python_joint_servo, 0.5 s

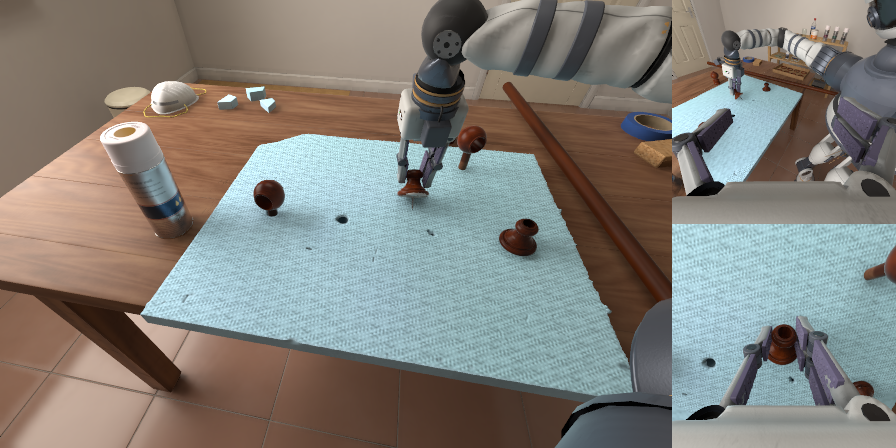R joints 137 75 66 108 86 86 64, 412 -410 79, 15 -13 -98, -54 -84 3, 29. L joints 143 58 68 107 2 -65 103, 320 66 315, -34 -91 -25, -94 33 9, 120. Torso joints 391. Camera 123 -46 403, 58 -40 -71, -57 -82 0
right.servo_j([2.386, 1.310, 1.148, 1.878, 1.499, 1.500, 1.121])
right.gripper.move(0.029)
left.servo_j([2.497, 1.004, 1.188, 1.870, 0.031, -1.135, 1.803])
left.gripper.move(0.120)
torso.move(0.391)

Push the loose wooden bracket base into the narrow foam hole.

right.servo_j([2.455, 1.308, 1.172, 1.926, 1.501, 1.608, 1.205])
right.gripper.move(0.000)
